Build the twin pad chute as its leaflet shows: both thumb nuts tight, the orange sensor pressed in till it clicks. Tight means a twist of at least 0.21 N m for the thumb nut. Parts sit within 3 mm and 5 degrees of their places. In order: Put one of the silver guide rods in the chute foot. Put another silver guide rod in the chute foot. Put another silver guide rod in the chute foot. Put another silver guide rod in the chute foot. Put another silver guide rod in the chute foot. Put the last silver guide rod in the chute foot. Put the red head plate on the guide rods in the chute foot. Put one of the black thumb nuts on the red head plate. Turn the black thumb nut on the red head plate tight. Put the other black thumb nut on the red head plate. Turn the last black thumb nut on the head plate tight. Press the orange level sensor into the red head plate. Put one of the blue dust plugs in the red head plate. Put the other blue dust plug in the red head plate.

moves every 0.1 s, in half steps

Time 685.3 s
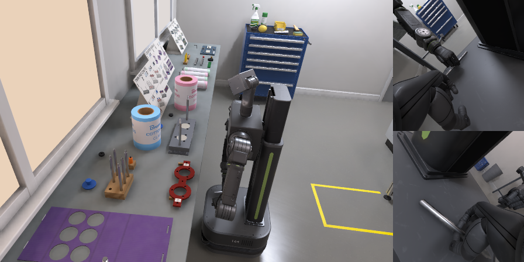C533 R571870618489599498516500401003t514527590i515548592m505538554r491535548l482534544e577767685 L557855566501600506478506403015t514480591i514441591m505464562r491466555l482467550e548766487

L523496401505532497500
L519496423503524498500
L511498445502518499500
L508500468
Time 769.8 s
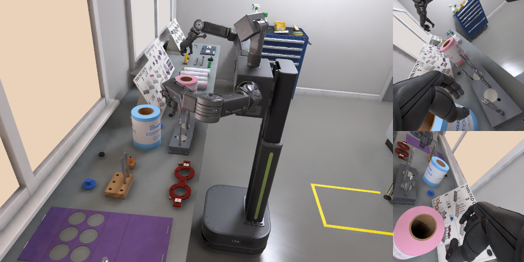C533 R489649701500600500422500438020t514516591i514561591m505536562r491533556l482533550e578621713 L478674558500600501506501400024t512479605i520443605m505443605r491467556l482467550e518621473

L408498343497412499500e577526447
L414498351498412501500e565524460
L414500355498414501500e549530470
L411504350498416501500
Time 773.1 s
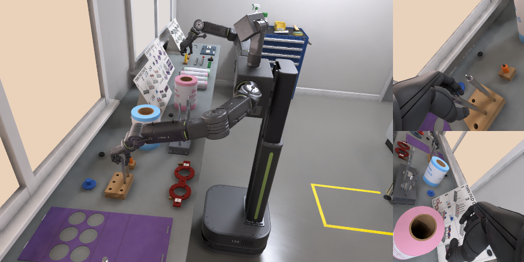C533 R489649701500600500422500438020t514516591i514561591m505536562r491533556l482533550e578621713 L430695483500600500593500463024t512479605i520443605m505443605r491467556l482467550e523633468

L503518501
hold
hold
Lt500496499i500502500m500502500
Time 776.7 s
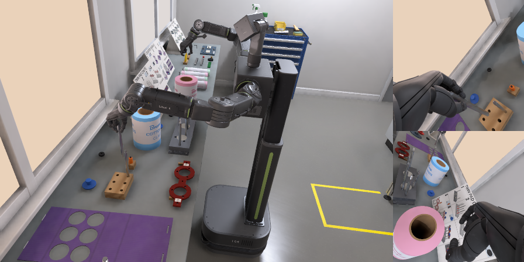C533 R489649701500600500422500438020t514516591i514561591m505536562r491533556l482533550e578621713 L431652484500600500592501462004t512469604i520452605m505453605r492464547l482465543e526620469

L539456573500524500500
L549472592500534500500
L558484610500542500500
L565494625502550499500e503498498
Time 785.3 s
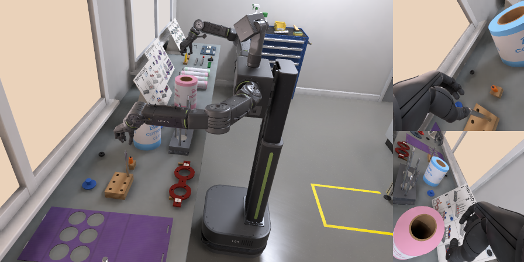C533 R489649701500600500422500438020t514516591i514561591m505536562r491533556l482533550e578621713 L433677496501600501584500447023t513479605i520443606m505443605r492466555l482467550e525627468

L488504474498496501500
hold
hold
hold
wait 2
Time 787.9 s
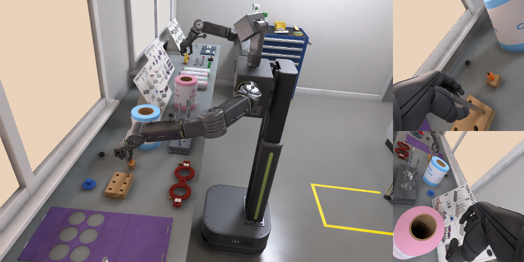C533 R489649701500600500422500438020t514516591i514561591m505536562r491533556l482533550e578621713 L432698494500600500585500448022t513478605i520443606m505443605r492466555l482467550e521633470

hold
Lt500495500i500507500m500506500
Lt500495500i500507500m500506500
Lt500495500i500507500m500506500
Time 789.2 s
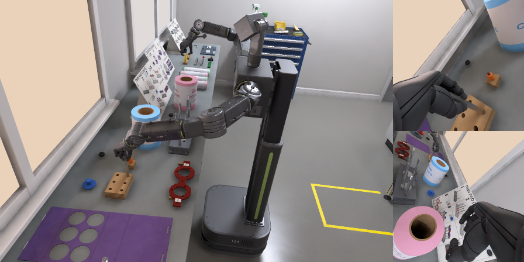C533 R489649701500600500422500438020t514516591i514561591m505536562r491533556l482533550e578621713 L432698494500600500585500448004t513470604i521455606m505453605r492466551l483467546e521633470

Lt501489497r500500498l500500498
hold
hold
Lr499499498l500499499
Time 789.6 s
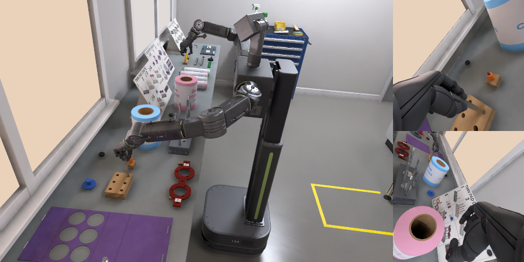C533 R489649701500600500422500438020t514516591i514561591m505536562r491533556l482533550e578621713 L432698494500600500585500448003t513470605i521455606m505453605r492466549l482466544e521633470

hold
L503496501
hold
Lr500499499l500499499
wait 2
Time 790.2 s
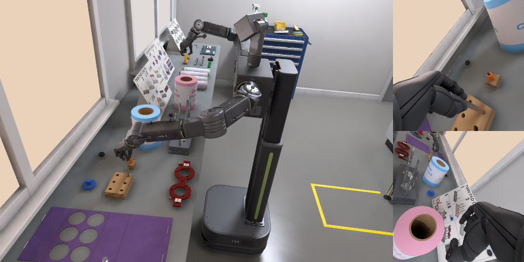C533 R489649701500600500422500438020t514516591i514561591m505536562r491533556l482533550e578621713 L432698494500600500585500448003t513470605i521455606m505453605r491465547l482465543e521633470

L503490501
L504482499
L504464499
L503446501
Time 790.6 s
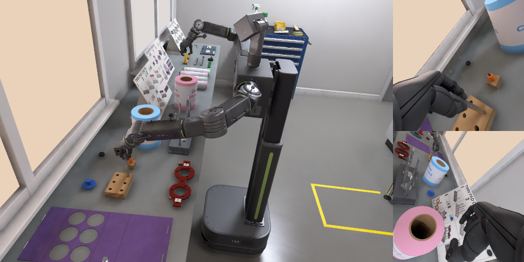C533 R489649701500600500422500438020t514516591i514561591m505536562r491533556l482533550e578621713 L432695494500600500585500448003t513470605i521455606m505453605r492465547l482465543e522632469

L505422504e508474497
L508402509500504500500e512468497
L519384521500508500500e518462495
L529372533500514500500
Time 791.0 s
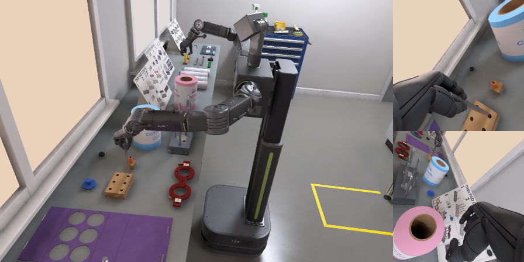C533 R489649701500600500422500438020t514516591i514561591m505536562r491533556l482533550e578621713 L433680495500600500584500446003t512470605i521455606m505453605r492465547l482465543e524628468

L537364545500518500500
L543358551500520500500
L549356559500522500500
L553358566499526498500e506456508
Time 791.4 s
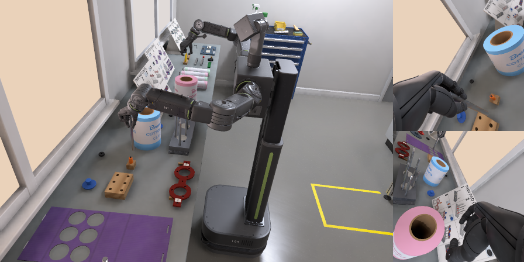C533 R489649701500600500422500438020t514516591i514561591m505536562r491533556l482533550e578621713 L439657503499600500578501437003t512470605i521455606m505453605r492465547l482465543e528622467

L566366581501532497500e505454511
L579376599501540497500
L593402616502546499500
L602428625500550500500
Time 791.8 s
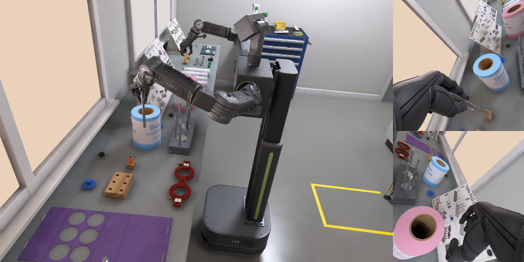C533 R489649701500600500422500438020t514516591i514561591m505536562r491533556l482533550e578621713 L452636519499600500563500422003t512470605i521455606m505453605r492465547l482465543e528615469

L604458628501550497500e496474512
L603480626501550497500e490476514
L603494626501550497500e485476517
L602502625502550499500e480478520
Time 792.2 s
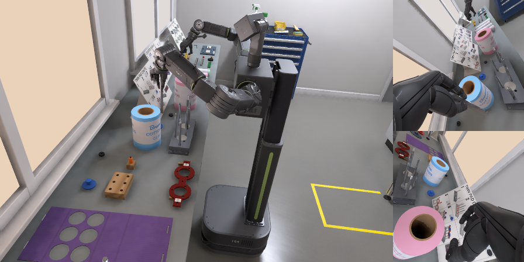C533 R489649701500600500422500438020t514516591i514561591m505536562r491533556l482533550e578621713 L469631540499600499538500408003t512470605i521455606m505453605r492465547l482465543e527611471

L599520621502550499500e473480525
L596538616503548498500e470484527
L586568604503542498500
L573594589503536498500
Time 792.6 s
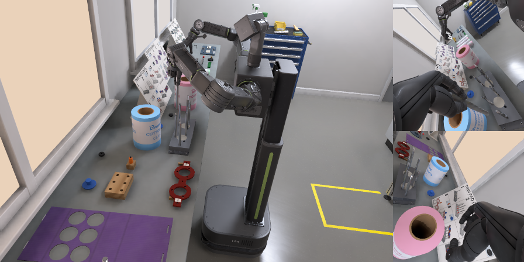C533 R489649701500600500422500438020t514516591i514561591m505536562r491533556l482533550e578621713 L485637560499600499511499401003t512470605i521455606m505453605r492465547l482465543e523608475

L555620565502526499500
L541636545502520499500e466528513
L527646526e469536508
L516648513e471540507
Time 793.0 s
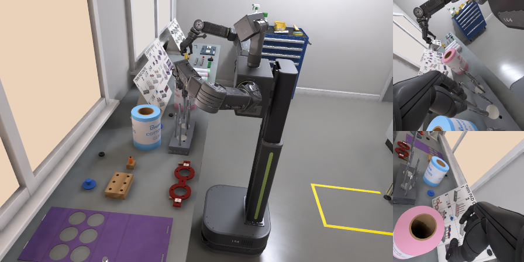C533 R489649701500600500422500438020t514516591i514561591m505536562r491533556l482533550e578621713 L492659570499600499499499400003t512470605i521455606m505453605r492465547l482465543e517612478

L509636503e473544506
L507620500502502499500e476540507
L506598498e478534507
L504580499e481528508
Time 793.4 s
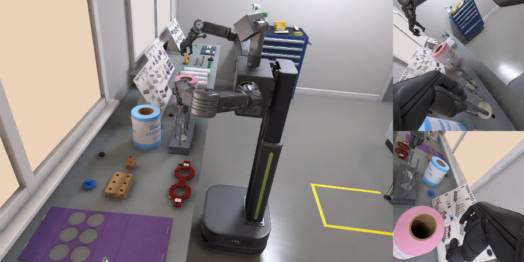C533 R489649701500600500422500438020t514516591i514561591m505536562r491533556l482533550e578621713 L493680570500600500497500400003t512470605i521455606m505453605r492465547l482465543e513619479

L503556498t502489496i497507497m500504498r500499500e488518503
L503536498
hold
L503506498
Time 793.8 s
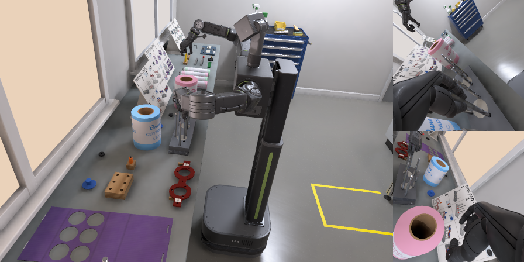C533 R489649701500600500422500438020t514516591i514561591m505536562r491533556l482533550e578621713 L493688570500600500497500400003t512470604i520454606m505453605r492464547l482465543e511621480

hold
hold
L502498499
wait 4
L501500497
hold
hold
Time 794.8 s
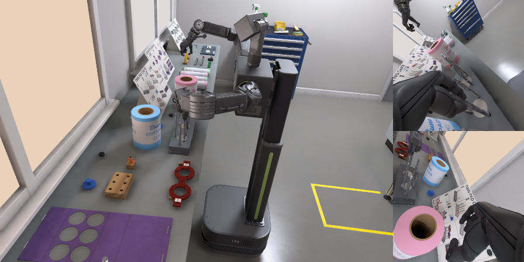C533 R489649701500600500422500438020t514516591i514561591m505536562r491533556l482533550e578621713 L493688570500600500497500400003t512470604i520454606m505453605r492464547l482465543e511622480

hold
L503502501
L503506501
L503510501
L503514501
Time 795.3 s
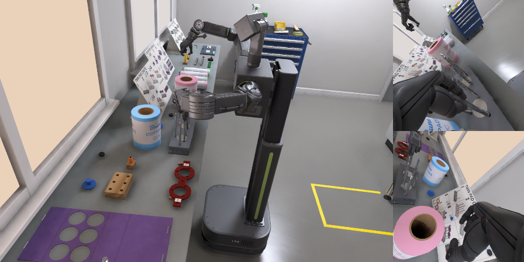C533 R489649701500600500422500438020t514516591i514561591m505536562r491533556l482533550e578621713 L493690571500600500497500400003t512470604i520454606m505453605r492464547l482465543e510622480

L502514499
L502514499
L502512499
L502512499
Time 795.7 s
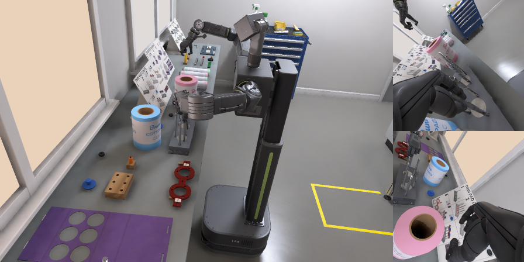C533 R489649701500600500422500438020t514516591i514561591m505536562r491533556l482533550e578621713 L493692571500600500497500400003t512470604i520454606m505453605r492464547l482465543e509623481

hold
hold
hold
hold
L504508495
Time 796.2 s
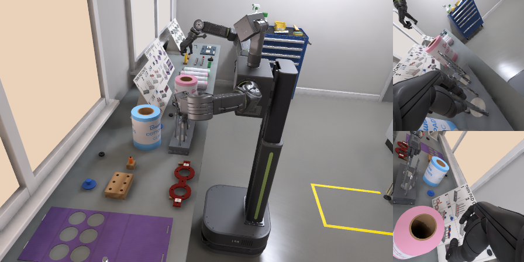C533 R489649701500600500422500438020t514516591i514561591m505536562r491533556l482533550e578621713 L493693571500600500497500400003t512470604i520454606m505453605r492464547l482465543e509624481

L504516492
L504524492
L504524495t501492497i499505498
L502518496t500497499i500502499m500501499
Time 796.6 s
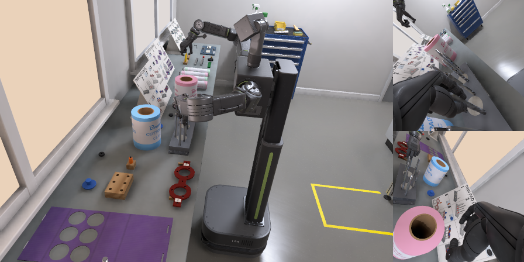C533 R489649701500600500422500438020t514516591i514561591m505536562r491533556l482533550e578621713 L493697570500600500497500400004t512470604i520454606m505453605r492464547l482465543e509625481

Lt500501500i500499500m500499500
L503502498t500501500i500499500m500498500
Lt500502500i500498500m500498500
Lt500502500i500498500m500498500
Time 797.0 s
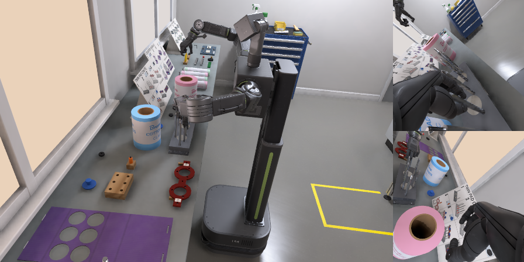C533 R489649701500600500422500438020t514516591i514561591m505536562r491533556l482533550e578621713 L493698570500600500497500400008t512472604i521452606m505451605r492464547l482465543e509626481

Lt500505500i500493500m500494500r500501501l500501501
Lt500507500i499491500m500492500r500501504l500500502
Lt501505500r500501503l500502504
Lr500501506l500501502
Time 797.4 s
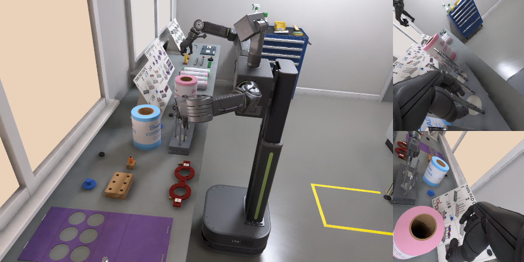C533 R489649701500600500422500438020t514516591i514561591m505536562r491533556l482533550e578621713 L493698570500600500497500400021t512478604i520444606m505444605r492465550l481465545e509626481

Lm501499500r500501504l501502504
Lr500501504l501501503
Lr500500502l501500503
Ll500500502
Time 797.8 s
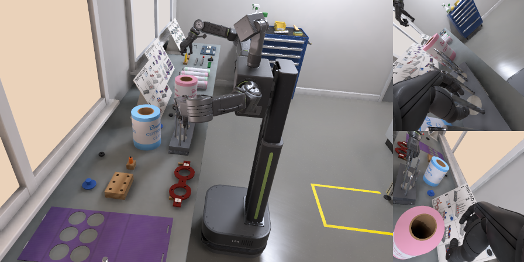C533 R489649701500600500422500438020t514516591i514561591m505536562r491533556l482533550e578621713 L493698570500600500497500400023t513478604i520443606m506443605r492466555l482467549e509626481

hold
hold
L502490499
L502476499
L502454499
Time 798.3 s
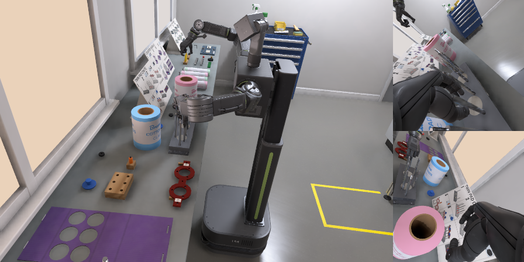C533 R489649701500600500422500438020t514516591i514561591m505536562r491533556l482533550e578621713 L493696570500600500497500400023t513479604i520443606m506443605r492466555l482467550e509625480

L502432499
L501410497
L500396493t500502500i500498500m500498500
L493404476500502500500t500508500i500492500m500492500
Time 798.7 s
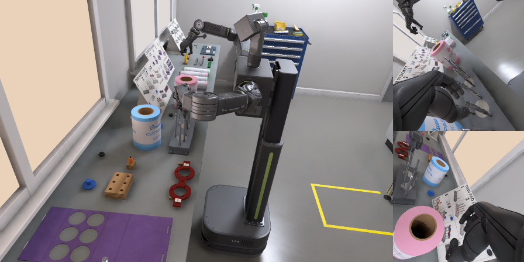C533 R489649701500600500422500438020t514516591i514561591m505536562r491533556l482533550e578621713 L493681569500600500497500400025t513479604i520442606m506442605r492466555l482467550e513621478

L485422452500504500500t500513500i500487500m500487500
L471448421500508500500t500517500i500483500m500483500
L463468400500510500500t500519500i500482500m500482500e553522458
L462484398500512500500t500518500i500485500m500482500e548524464
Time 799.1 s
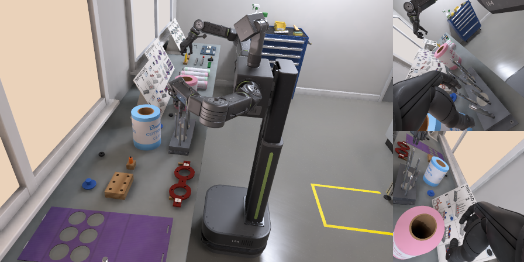C533 R489649701500600500422500438020t514516591i514561591m505536562r491533556l482533550e578621713 L488672557499600500493500400065t513499605i520421606m506422606r492466555l482467550e521623471

L467494409499510498500e537520473
L475498433499508498500t500506499i500494499e526516481
L482500454e513508491
L491500475
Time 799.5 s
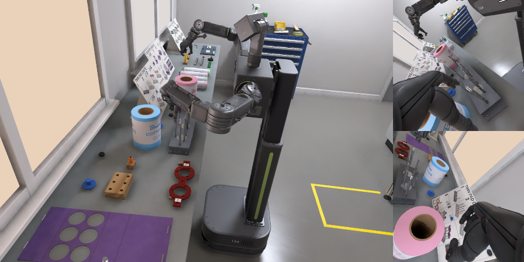C533 R489649701500600500422500438020t514516591i514561591m505536562r491533556l482533550e578621713 L483671546500600501488501401081t513508604i520413605m506413606r492466555l482467550e526626467

hold
hold
hold
hold
B499503500
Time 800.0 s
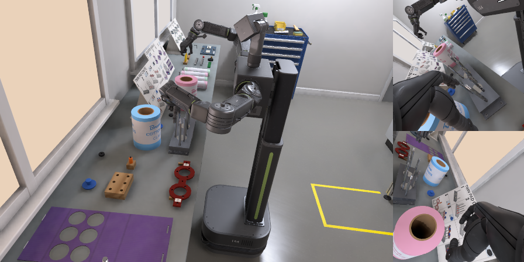C533 R489649701500600500422500438020t514516591i514561591m505536562r491533556l482533550e578621713 L483671545500600500488500401081t513508604i520413605m506413606r492466555l482467550e527626467

B496512500
B491526500
B487538501
B483548501
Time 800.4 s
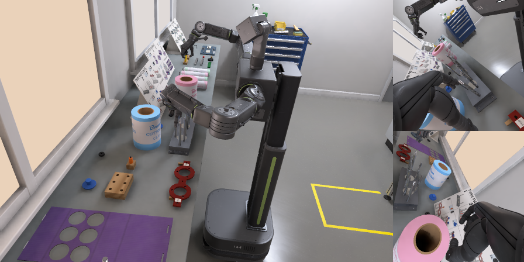C533 R492650688500600500422500438020t514516591i514561591m505536562r491533556l482533550e580621703 L486671532500600500489500401081t513508604i520413605m506413606r492466555l482467550e530626456

B481555501
L502500499 B480558501
B480557501
B482553501
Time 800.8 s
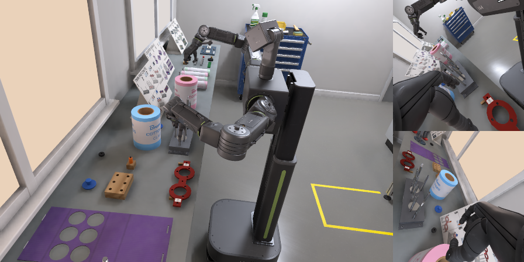C533 R497649662500600500422500437020t514516591i514561591m505536562r491533556l482533550e585621678 L492672506500600500489500401081t513508604i520413605m506413606r492466555l482467550e535626431

B484545501
B488535500
B492523500
B497510500
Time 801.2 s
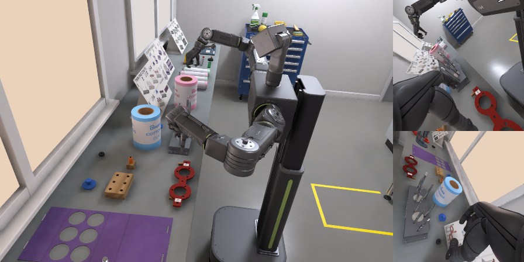C533 R500649647500600501422500437020t514516591i514561591m505536562r491533556l482533550e589621662 L495672491500600500489500401081t513508604i520413605m506413606r492466555l482467550e538626415

hold
hold
hold
hold
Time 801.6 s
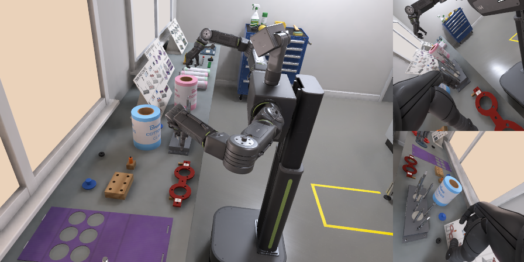C533 R500650649500600500422500437020t514516591i514561591m505536562r491533556l482533550e589621661 L494672493500600500489500401081t513508604i520413605m506413606r492466555l482467550e539626415

hold
hold
hold
hold
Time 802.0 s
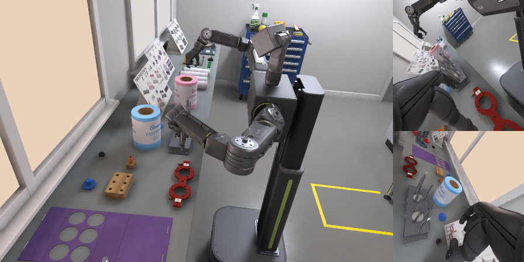C533 R500649649500600500422500437020t514516591i514561591m505536562r491533556l482533550e589621661 L494672493500600500489500401081t513508604i520413605m506413606r492466555l482467550e539626415

R499506506 L503508501
R495514511500502500500 L503520498
R484530523500504500500 L503542498
R473548535500506500500 L502564499
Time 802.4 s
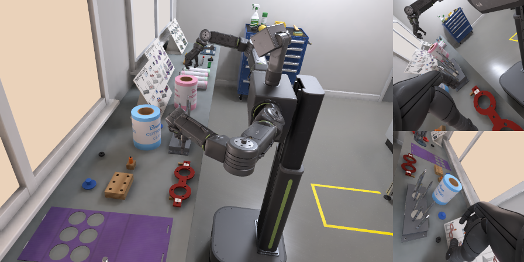C533 R498653651500600500421500438020t514516591i514561591m505536562r491533556l482533550e588621661 L495676493500600500489500401081t513508604i520413605m506413606r492466555l482467550e538627415

R461566550500508500500 L500590500
R455580559500510500500 L500612500
R455578559501510502500 L500626500e478530510
R462570551501510502500 L502628499e474528512
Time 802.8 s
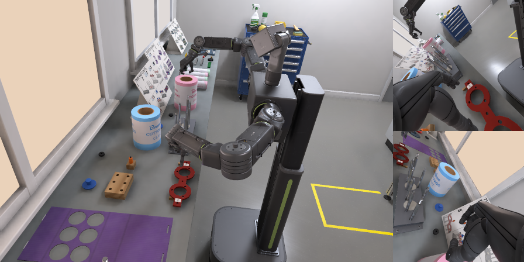C533 R491666661501600499418500442020t514516591i514561591m505536562r491533556l482533550e581619660 L494695493501600500489500401081t513508604i520413605m506413606r492466555l482467550e536632416

R472552538 L502614499e471526517
R483534525 L503592498e477524513
R492516513501502502500 L502566499e482518509
R498506504501502502500 L503544498
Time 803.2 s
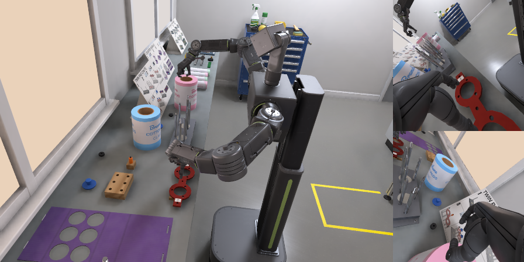C533 R487672665501600500417500444020t514516591i514561591m505536562r491533556l482533550e576619660 L494711493500600500489500401081t513508604i520413605m506413606r492466555l482467550e532636418

hold
L503510501
hold
L502500499
hold
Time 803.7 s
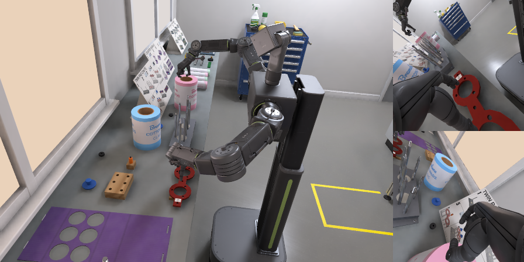C533 R487672665500600500417500445020t514516591i514561591m505536562r491533556l482533550e576618660 L494713493500600500489500401081t513508604i520413605m506413606r492466555l482467550e531637418

hold
L502498499
hold
R502496499
hold
hold
R503498498
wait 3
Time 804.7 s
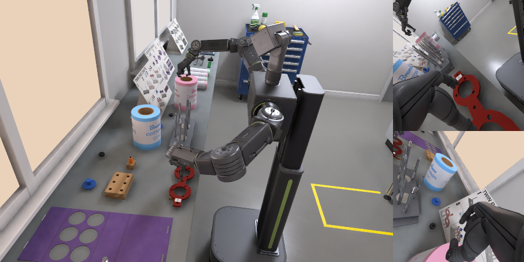C533 R487672665500600500417500445020t514516591i514561591m505536562r491533556l482533550e576618660 L494713493500600500489500401081t513508604i520413605m506413606r492466555l482467550e531637418

L502506499
L502516499
L503534498
L503550498
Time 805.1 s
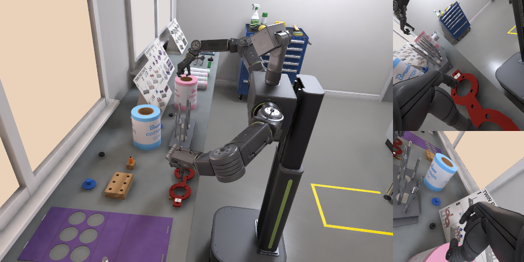C533 R487672665500600500417500445020t514516591i514561591m505536562r491533556l482533550e576618660 L494717493500600500489500401081t513508604i520413605m506413606r492466555l482467550e530638419

L503558498
L502560499
L502548499
L502534499
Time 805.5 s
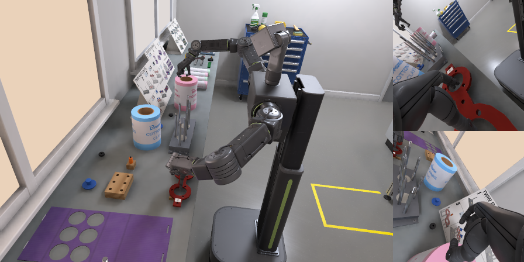C533 R487672665500600500417500445020t514516591i514561591m505536562r491533556l482533550e576618660 L494726493500600500489500401081t513508604i520413605m506413606r492466555l482467550e528642421

L502518499
Le493498504
hold
Lt500495501i500502501m500502500
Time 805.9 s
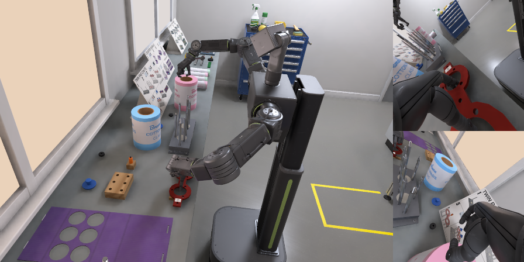C533 R487672665500600500417500445020t514516591i514561591m505536562r491533556l482533550e576619660 L494728493500600500489500401081t513508604i520413605m506413606r492466555l482467550e527643422

Lt500493501i500508501m500508500
Li500511500m500511499
Lt500496500i500509500m500510500
Lt500497500i500496500m500505500
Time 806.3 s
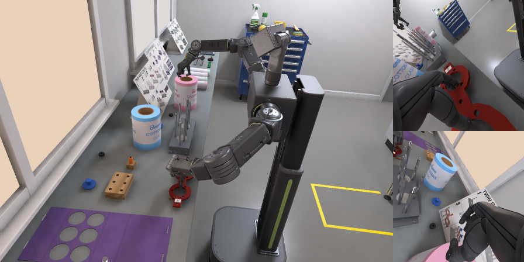C533 R487672665500600500417500445020t514516591i514561591m505536562r491533556l482533550e576619660 L494728493500600500489500401067t513502605i520423606m506422605r492466555l482467550e527643422

Li500499500m500501500
Lt500490501i500504500m499503500r500500499l500500499
Lt500483501i500510500m499507499r500500497l501500498
Lt500482501i500508500m499509499
Lt501482500i500508500m500510499l501499498
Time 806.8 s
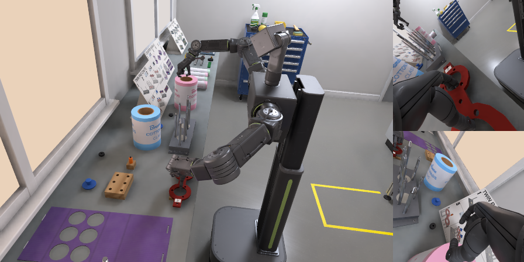C533 R487672665500600500417500445020t514516591i514561591m505536562r491533556l482533550e576619660 L494728493500600500489500401064t513499605i520423606m505423605r492466553l483467548e527643422

Lr500500498l501500498
Lr500500498
Lr500500498l500500498
hold
Lr500500498l500500498
L502494499
L502488499
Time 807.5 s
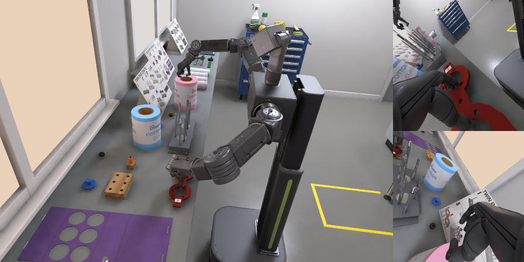C533 R487672665500600500417500445020t514516591i514561591m505536562r491533556l482533550e576619660 L494728493500600500489500401064t513499605i520423606m506423605r492466549l483467545e527643422

L502472499r500499498l500499499
L503454501
L502432503
L502412506
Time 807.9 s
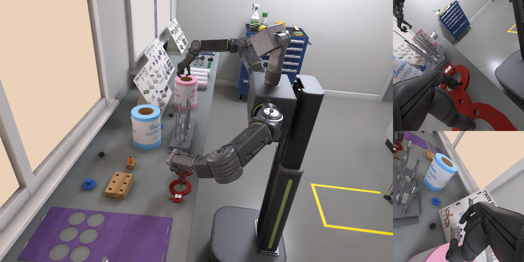C533 R487672665500600500417500445020t514516591i514561591m505536562r491533556l482533550e576619660 L494719493500600500489500401064t513499605i520423606m506423605r492465548l482466544e529640420

L500388514e515456490
L497368524r499499499l500499499e508450497
L494356535e499444506
L492352546
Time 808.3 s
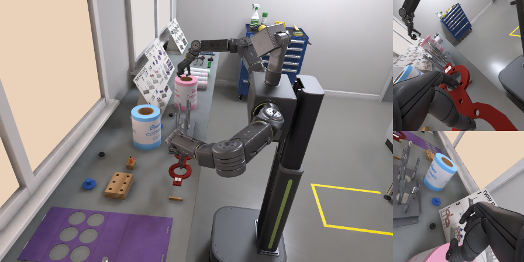C533 R487672665500600500417500445020t514516591i514561591m505536562r491533556l482533550e576619660 L493697498500600500489500401064t513499605i520423606m506423605r491465547l482465543e531632419

L490358564
L484376585
L479406610e430440575
L474436632e416444598
